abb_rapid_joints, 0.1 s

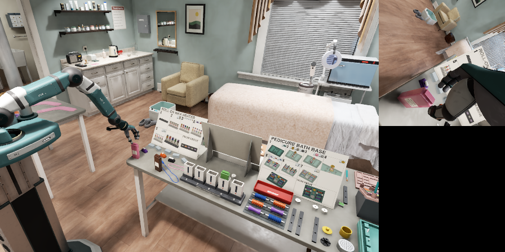R joints -75 68 85 -13 -26, 224 622 153, 28 3 -96, -10 99 0, 45, tips 15 17 124, 21 77 125, 4 77 125. Torso joints 904. Base. Camera 1106 -428 958, -36 81 -46, 91 41 1
MoveAbsJ [-75.4,68.3,85.1,-13.3,-26.1], vmax, fine, tool0;
g_MoveTo 45.4;
Set_thumb [14.7,16.6,124.2];
Set_index [20.7,76.9,125.2];
Set_middle [3.7,77.2,125.5];
Set_torso [904.0];
Set_base [0.0,0.0,0.0];

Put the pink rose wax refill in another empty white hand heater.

MoveAbsJ [-75.7,68.8,84.8,-13.5,-26.2], vmax, fine, tool0;
g_MoveTo 45.7;
Set_thumb [14.8,16.3,124.2];
Set_index [20.7,77.1,125.2];
Set_base [-0.2,0.0,0.0];
